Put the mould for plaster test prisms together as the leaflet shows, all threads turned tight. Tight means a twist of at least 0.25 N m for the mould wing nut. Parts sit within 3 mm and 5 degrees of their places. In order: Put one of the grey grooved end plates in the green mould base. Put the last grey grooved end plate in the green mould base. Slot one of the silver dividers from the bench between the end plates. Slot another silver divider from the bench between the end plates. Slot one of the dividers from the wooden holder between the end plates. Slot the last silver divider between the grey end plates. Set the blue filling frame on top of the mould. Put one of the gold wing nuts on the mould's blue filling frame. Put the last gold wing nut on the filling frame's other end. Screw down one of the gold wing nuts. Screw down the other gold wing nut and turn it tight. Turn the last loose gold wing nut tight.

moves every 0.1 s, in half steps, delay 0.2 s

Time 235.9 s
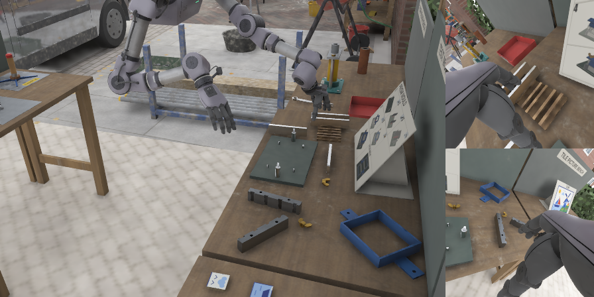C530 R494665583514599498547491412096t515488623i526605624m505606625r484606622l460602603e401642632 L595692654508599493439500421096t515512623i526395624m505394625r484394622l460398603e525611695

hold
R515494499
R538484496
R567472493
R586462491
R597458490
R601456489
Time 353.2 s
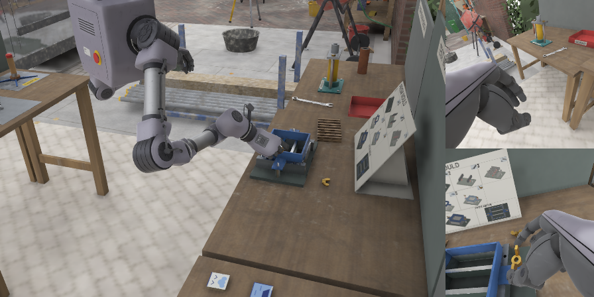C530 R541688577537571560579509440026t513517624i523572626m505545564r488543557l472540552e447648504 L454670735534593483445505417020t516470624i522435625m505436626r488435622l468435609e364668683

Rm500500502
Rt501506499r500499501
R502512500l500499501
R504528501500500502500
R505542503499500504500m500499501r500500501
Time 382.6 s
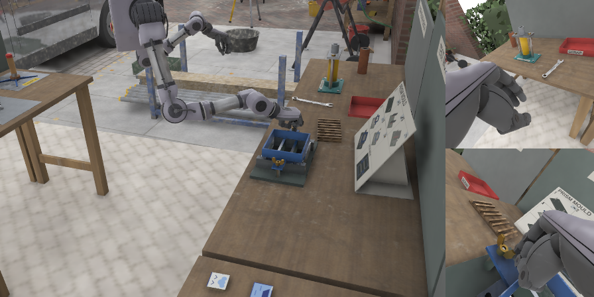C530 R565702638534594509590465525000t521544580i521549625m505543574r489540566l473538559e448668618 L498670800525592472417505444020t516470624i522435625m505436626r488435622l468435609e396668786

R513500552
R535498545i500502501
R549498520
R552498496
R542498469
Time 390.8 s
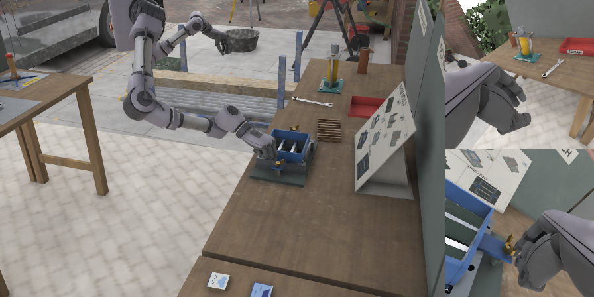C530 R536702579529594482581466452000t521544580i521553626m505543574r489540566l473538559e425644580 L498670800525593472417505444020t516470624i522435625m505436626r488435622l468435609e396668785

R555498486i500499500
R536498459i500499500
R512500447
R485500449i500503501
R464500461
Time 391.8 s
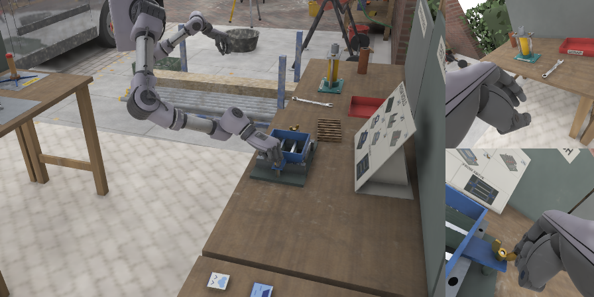C530 R539702573529594482581466452000t521544580i521550625m505543574r489540566l473538559e428642578 L498670800525592472417505444020t516470624i522435625m505436626r488435622l468435609e396668786

R530502546i500497499
R547500525
R553500500
R541498475i500502501
R522498460
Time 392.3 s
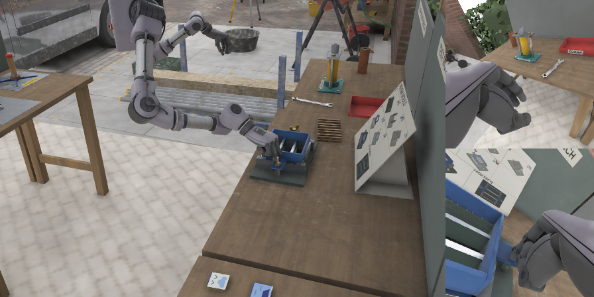C530 R541703583529594482581466452000t521544580i520545624m505543574r489540566l473538559e428651587 L498670801525593472417505444020t516470624i522435625m505436626r488435622l468435609e396668785

R508498467i500503501
Ri500505502
R501500496
Ri501506502
R499498496
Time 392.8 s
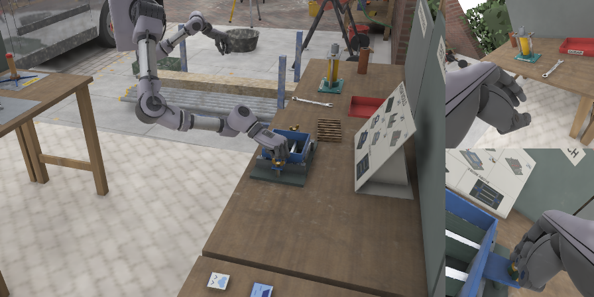C530 R546703578529594483581466452000t521544580i520544623m505543574r489540566l473538559e433650586 L498670801525593472417505444020t516470624i522435625m505436626r488435622l468435609e396668785

R499488498
R499474498i500505502
R500460498
R500454498
R500456500i500501500
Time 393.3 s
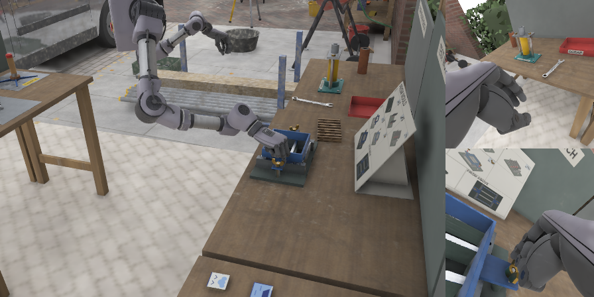C530 R546700577529594483581466452000t521544580i520547625m505543574r489540566l473538559e433648584 L498670801525593472417505444020t516470624i522435625m505436626r488435622l468435609e396668785

R500464502i500498499
R500478502
hold
Ri500502501
Ri500502501
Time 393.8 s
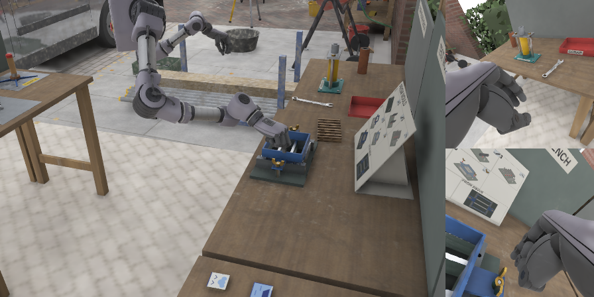C530 R546690577529594482581466452000t521544580i520546624m505543574r489540566l473538559e434640576 L498670800525593472417505444020t516470624i522435625m505436626r488435622l468435609e396668785

hold
Rt500500508i501509503
Rt498493528i502527505
Rt496470542i504544503
Rt495452535i504543499
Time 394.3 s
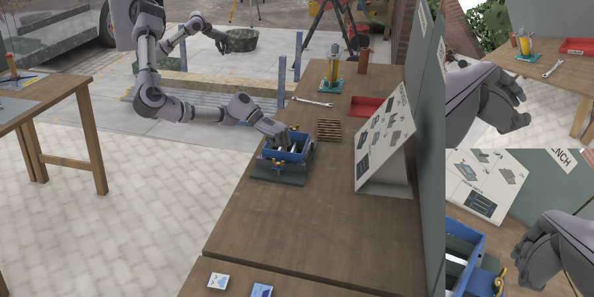C530 R546690577529594482581466452000t521544582i521549625m505543574r489540566l473538559e434640576 L498670800525593472417505444020t516470624i522435625m505436626r488435622l468435609e396668785

Rt496452516i503533495
hold
Rt499487498
Rt500494499
hold
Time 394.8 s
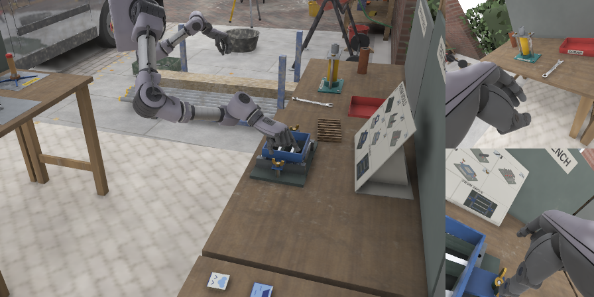C530 R546690577529594482581466452062t515493624i525599627m505543574r489540566l473538559e434640576 L498670800525593472417505444020t516470624i522435625m505436626r488435622l468435609e396668785

Rt500502500i500503499
R498502500501498504500t500509502i500499500
R496502499506496510500t500511501i500496499
R494502499510494517500t500512501i499493500
R494504499511492523500t500512500i500494499
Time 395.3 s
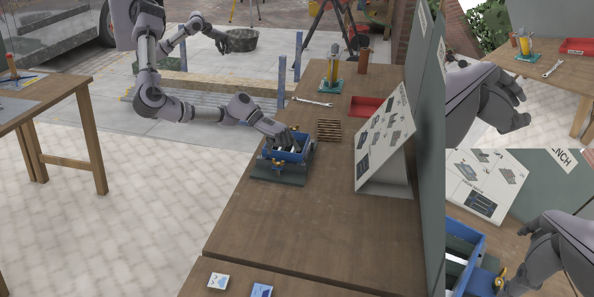C530 R546691577528594483581467452065t515491624i525599626m505543574r489540566l473538559e434639576 L498670800525593472417505444020t516470624i522435625m505436626r488435622l468435609e396668785

R492506500512490527500t500511500i500493499
R491506502514488528500t500511500i499492500
R492504500513490526500t500511500i499490500
R494502501512492521500t500510500i499489500
R496502501507494514500t500509500i499489500
